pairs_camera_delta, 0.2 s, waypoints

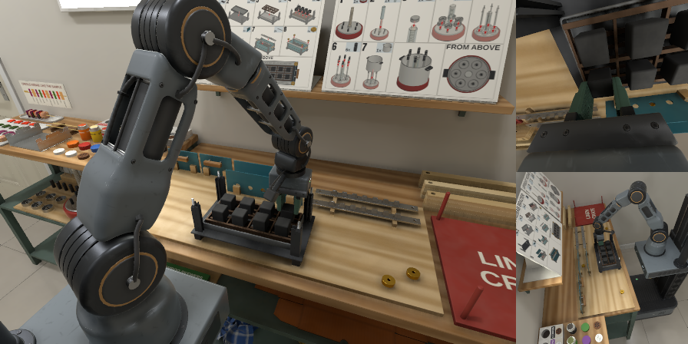R 81 86 733, 2 85 52, -94 -16 30, 33. Base. Camera 560, -3 -85 -52

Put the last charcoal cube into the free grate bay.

position x=+0 y=+5 z=+3 grip=-10 | base forward=+0 left=+0 turn_left=+0.0
